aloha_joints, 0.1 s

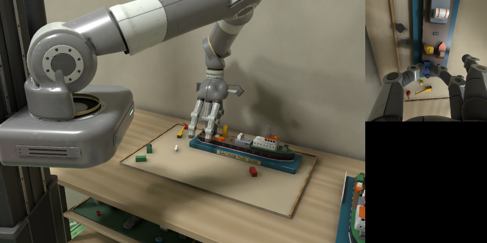R joints -22 69 57 90 -85 77 -167, 362 487 67, -2 -11 -99, -43 -90 11, 8, tips 0 -15 174, 30 95 177, 0 16 177, -30 95 176. Torso joints 868. Base. Camera 332 -660 567, -6 92 -39, 100 7 1
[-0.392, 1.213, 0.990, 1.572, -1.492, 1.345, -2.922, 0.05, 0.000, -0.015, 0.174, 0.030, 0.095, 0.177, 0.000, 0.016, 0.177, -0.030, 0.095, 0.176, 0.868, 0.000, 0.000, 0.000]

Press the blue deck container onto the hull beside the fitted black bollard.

[-0.395, 1.219, 0.984, 1.569, -1.493, 1.342, -2.923, 0.00, 0.000, -0.002, 0.169, 0.030, 0.095, 0.176, 0.000, -0.007, 0.167, -0.030, 0.095, 0.176, 0.868, 0.000, 0.000, 0.000]
